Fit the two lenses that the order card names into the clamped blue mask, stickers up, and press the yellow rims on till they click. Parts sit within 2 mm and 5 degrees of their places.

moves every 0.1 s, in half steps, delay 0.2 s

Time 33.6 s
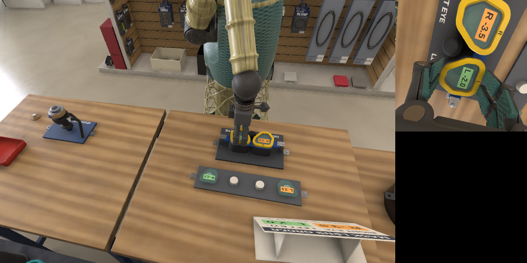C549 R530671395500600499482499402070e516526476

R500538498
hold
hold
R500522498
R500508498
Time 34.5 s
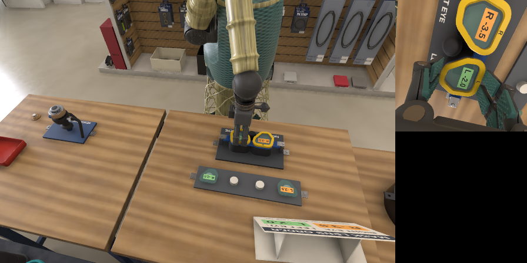C549 R530671395499600499482499402069e516526477

hold
R500498498502500500514
hold
R500500500
hold
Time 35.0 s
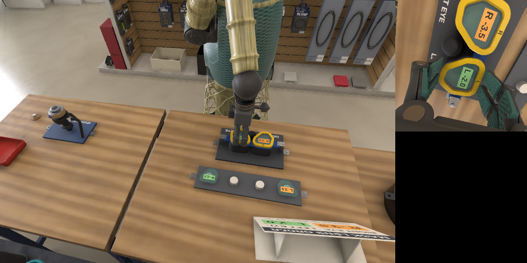C549 R530671395500600500481500402084e516526477

hold
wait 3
R500496500500498500500
R500492500498490498500
R500488500493464497500e458490505
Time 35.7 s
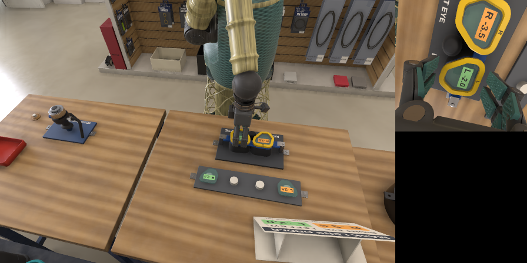C549 R530671395500600500482500402084e516526476

R500486500491440498500e435488504
R500484500490428500500e428488506
R500484500488424501500
R502484500486426501500
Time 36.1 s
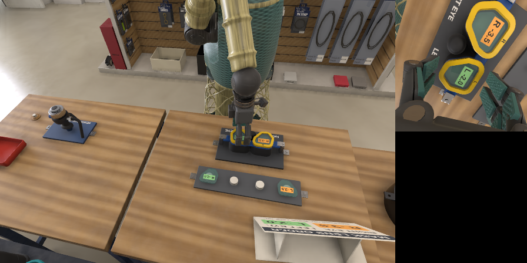C549 R530668395501600495514495401084e504524478

R500484500486426503500
R500484500487426505500
R500484498487428507528
R502484500485428507500e439500503
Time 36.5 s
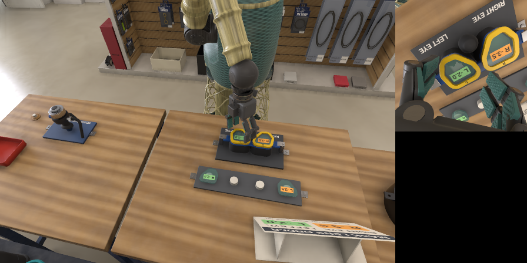C549 R530665395504599487565487425084e490522479

R502484500486428509500e437502504
R500484500484428512500e444504506
R500484500484428512500
R500482500485428514500
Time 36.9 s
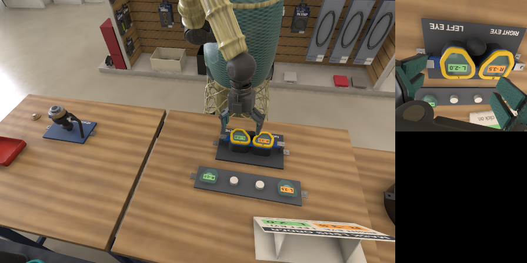C549 R530661394507597479595487473112e477522480

R500484500483430516500
R500484500481430517500
R502484500482430518500e452508505
R500484500482430520500
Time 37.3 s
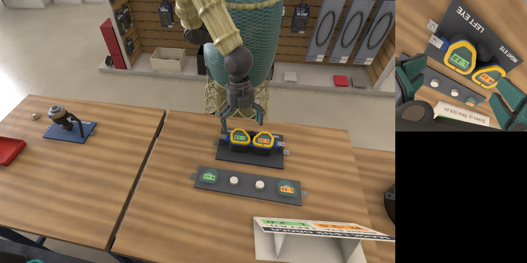C549 R530658394509595471596499528112e467523482

R498484500482432520500
R500482500481432523500
R500482500481432525500
R500484500479434525500e460510505
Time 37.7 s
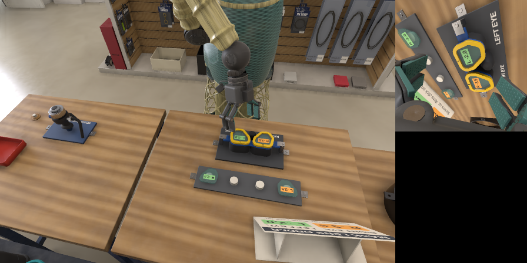C549 R529654394512592463568520571112e457525484

R500486500479434525500e462510506
R500484500479434527500e469508509
R500482500478436530500e472506510
R500482502478436532500
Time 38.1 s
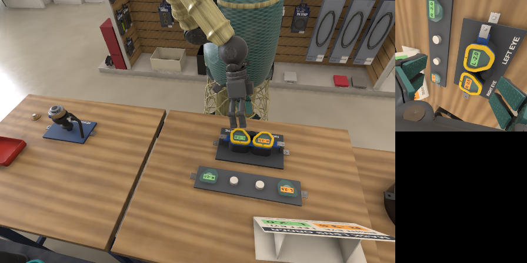C549 R529650394515588456519542589112e449527485

R500484502479436533500
R498484500477438534500
R500484500477440534500
R500484502478448532500e487500513
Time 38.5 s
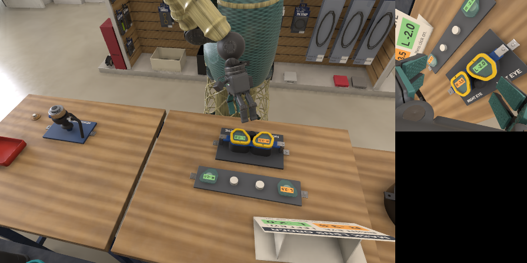C549 R529647395517584449465554577112e444528488

R498486500483458524500e486502511
R498490500491476514500e492500510
R500494500
hold
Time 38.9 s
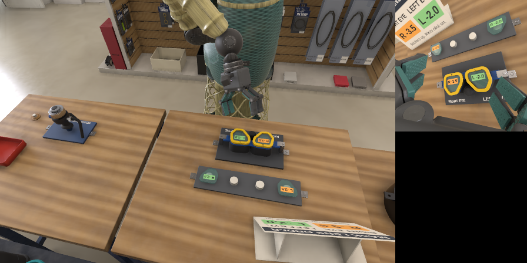C549 R529643395519580443430552550112e442528490

R500498500
hold
hold
hold
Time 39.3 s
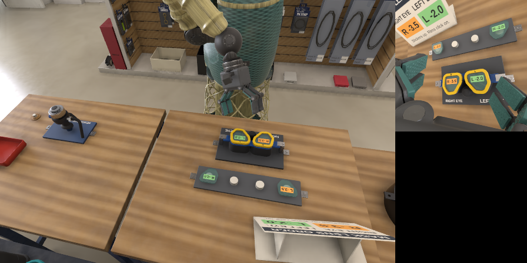C549 R529643395519580443429551549112e442528491

hold
hold
hold
hold
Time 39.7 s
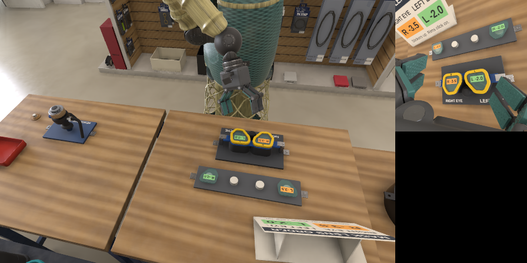C549 R529643395519580443429551549112e442528491

hold
hold
hold
hold
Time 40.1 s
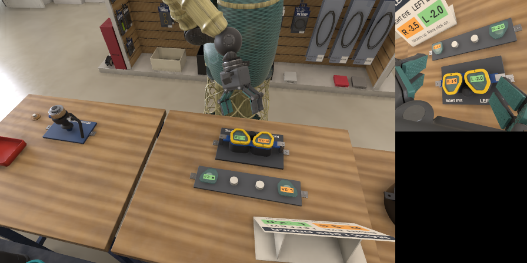C549 R529643395519580443429551549112e442528491

hold
hold
hold
hold
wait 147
done
